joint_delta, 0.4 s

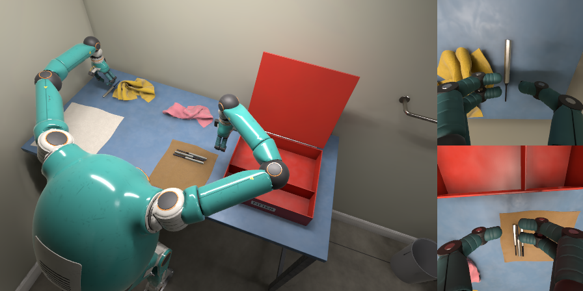R joints 113 77 -72 110 -75 94 52, 469 -223 149, 1 0 -100, -99 -12 -1, 23, tips 0 -20 130, 12 19 131, -12 19 131. L joints 96 77 -74 51 -82 86 91, 588 531 58, 4 0 -100, -8 100 0, 23, tips 0 21 130, 12 -19 131, -12 -19 131. Torso joints 417. Base. Camera -192 -463 1053, 57 22 -79, 45 -89 7

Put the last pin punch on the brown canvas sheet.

R500500500500500500500499t500499500i500499500m500500500 L481498499513503486508499t500499500i500500500m500500500
